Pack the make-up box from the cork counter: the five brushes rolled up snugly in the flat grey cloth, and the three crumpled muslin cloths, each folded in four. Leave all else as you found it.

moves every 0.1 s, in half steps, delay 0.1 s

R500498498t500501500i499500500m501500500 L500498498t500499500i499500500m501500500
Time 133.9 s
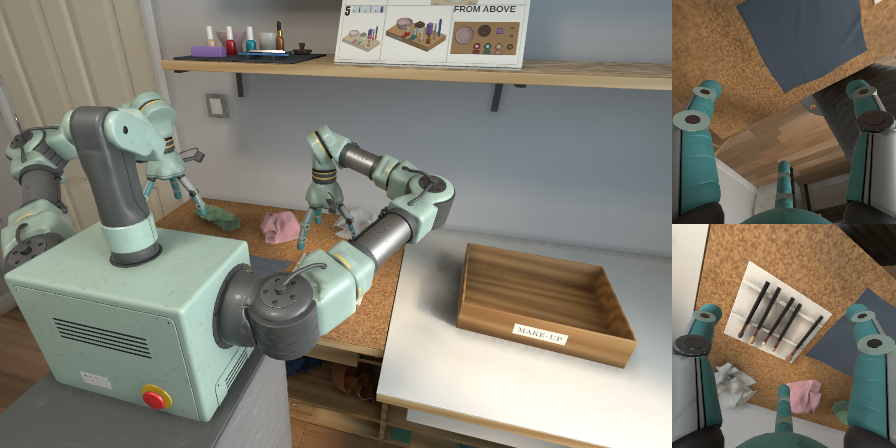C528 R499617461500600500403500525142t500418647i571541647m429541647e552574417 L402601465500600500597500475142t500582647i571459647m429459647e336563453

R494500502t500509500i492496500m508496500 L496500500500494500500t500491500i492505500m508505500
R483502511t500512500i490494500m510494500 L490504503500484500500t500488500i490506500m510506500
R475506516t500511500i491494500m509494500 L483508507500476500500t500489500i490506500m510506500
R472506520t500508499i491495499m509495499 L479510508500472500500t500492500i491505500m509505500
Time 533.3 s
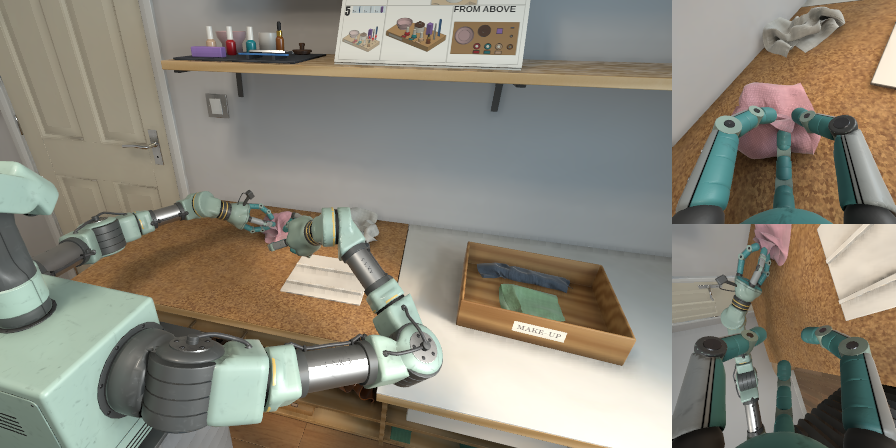C528 R474619454445553564492573433046t500469647i527516647m473516647e539625366 L449647531579547541553483417019t500517647i515492647m485491647e357617452

L490500493t500495500i495503500m504502500
Lt500495500i495503500m504502500
Lt500495500i495503500m504502500
Lt500495500i495503500m504503500
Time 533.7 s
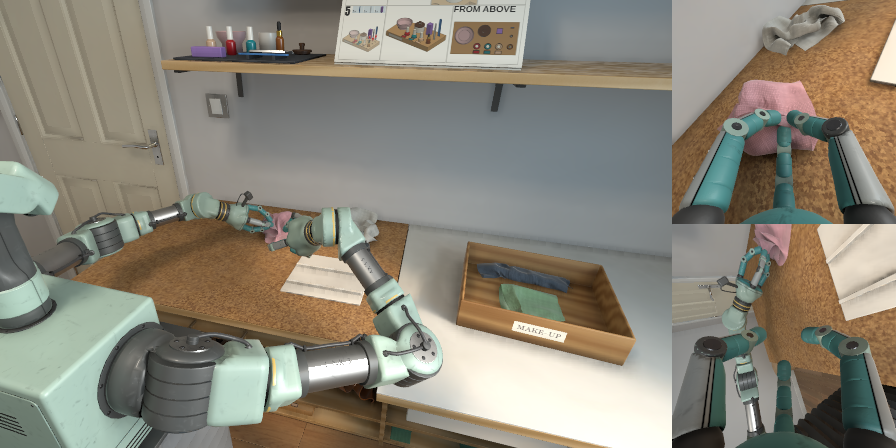C528 R474619454445553564492573433046t500469647i527516647m473516647e539625366 L448648530579547541553483417008t500512647i510494647m489493647e355617453

Lt500495500i495503500m505503500
Lt500495500i494503500m505503500
Lt500494500i494504499m507504499
Lt500493499i494504498m508505498
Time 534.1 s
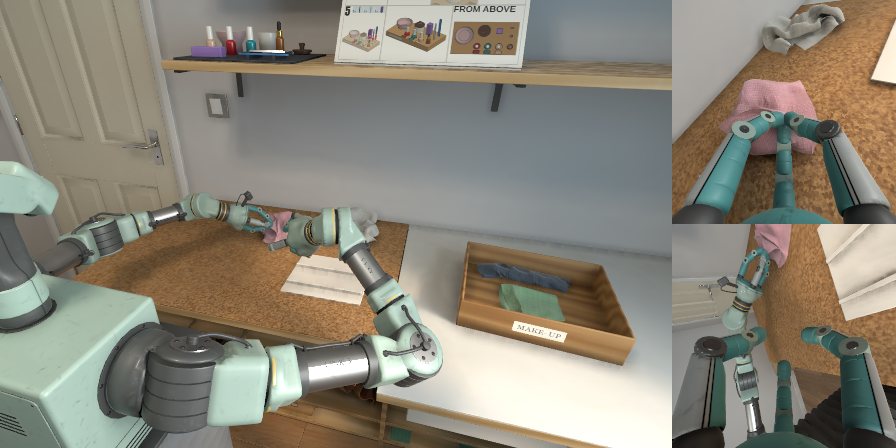C528 R474619454445553564492573433046t500469647i527516647m473516647e539625366 L448648530579547541553483417000t500507648i505496648m491494649e355617452

Lt500494497i494504496m508505496
Lt500489494i487508493m514509492
Lt500485492i483511489m519512488
Lt500483491i482512488m520512487
hold
Lt500484491
L500492496t500488493i487509490m516510489
L502488496t500492495i494506494m511507493
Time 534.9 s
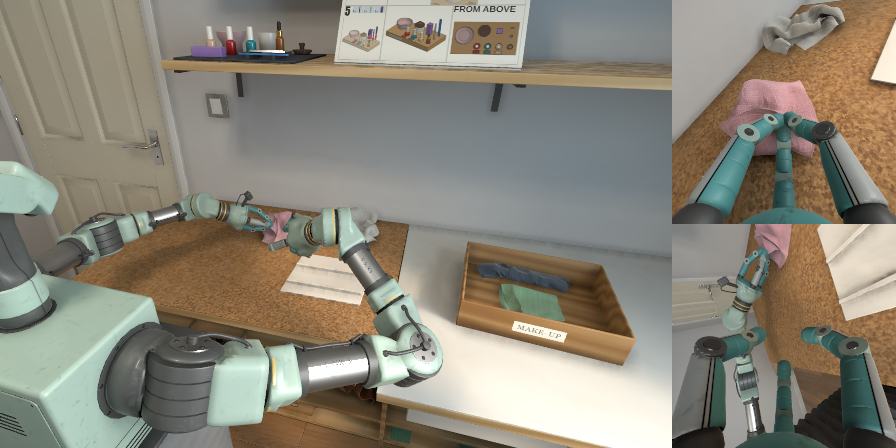C528 R474619454445553564492573433046t500469647i527516647m473516647e539625366 L448648530579547541553483417000t500507649i503496648m492495649e355617453

L504486496t500505498i507498498m499500497
L504486496i506499499m500500498
L504488496t500506498i509497499m497498497
L502488496t500503500i504498500m499499499
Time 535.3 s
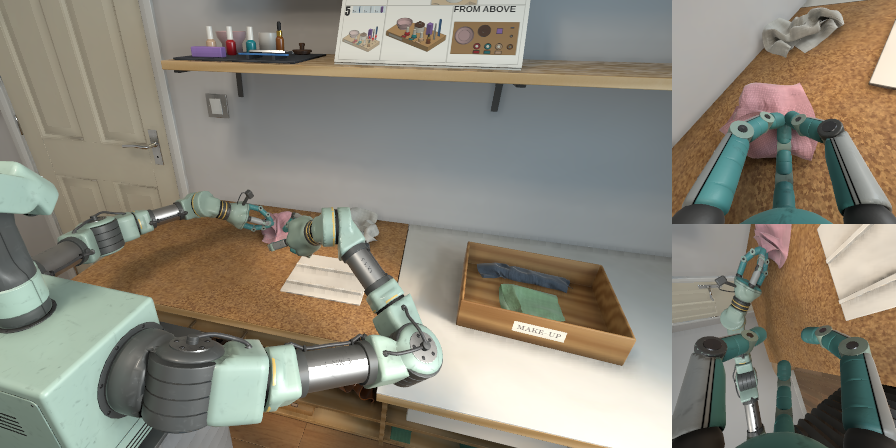C528 R474619454445553564492573433046t500469647i527516647m473516647e539625366 L449646530579547541553483417003t500510647i507496646m491495647e356616453

L502488494t500508500i509495500m492495500
L502486494t500504501i503498501m496498501
L502486494t500510500i509494500m490495500
L502488496t500511500i510494500m490494500
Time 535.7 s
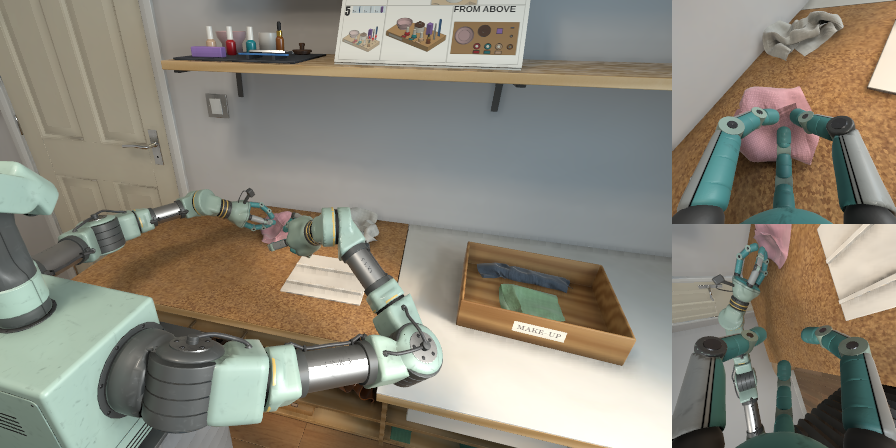C528 R474619454445553564492573433046t500469647i527516647m473516647e539625366 L450645530579547541553483417017t500517647i514492646m486492647e357615453

Lm491495500
L500494496
Lt500501500
hold
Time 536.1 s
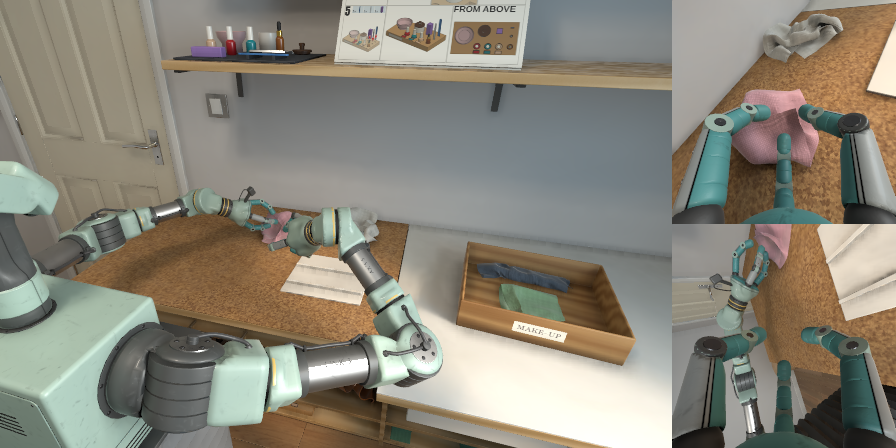C528 R474619454445553564492573433046t500469647i527516647m473516647e539625366 L451644530579547541553483417038t500528647i523486646m477487647e357614453

hold
hold
R499498510507494490500 L479486488496498498500t500502500i502499500m498499500
R502498522513486481500 L461476481492496497500t500503500i503498500m497498500
R502498532518480473500 L446468476488494495500
